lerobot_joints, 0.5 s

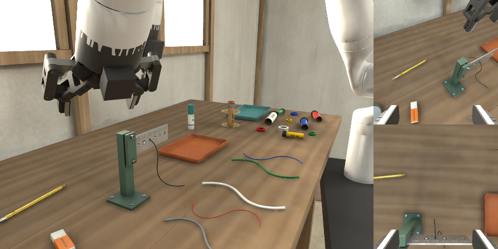R joints 63 53 70 51 -43 87 -24, 602 36 228, 25 -4 -97, -16 -99 0, 85. L joints -72 49 -104 118 57 37 167, 517 259 244, 54 -45 -71, -64 -77 0, 85. Camera 244 605 329, 35 -90 -27, -93 -37 0
{"right_j1.pos": 62.5, "right_j2.pos": 52.7, "right_j3.pos": 70.4, "right_j4.pos": 50.7, "right_j5.pos": -43.5, "right_j6.pos": 86.6, "right_j7.pos": -23.5, "right_grip.pos": 100, "left_j1.pos": -72.0, "left_j2.pos": 48.8, "left_j3.pos": -103.5, "left_j4.pos": 118.1, "left_j5.pos": 57.1, "left_j6.pos": 36.9, "left_j7.pos": 167.0, "left_grip.pos": 100}

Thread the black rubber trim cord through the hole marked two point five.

{"done": true}
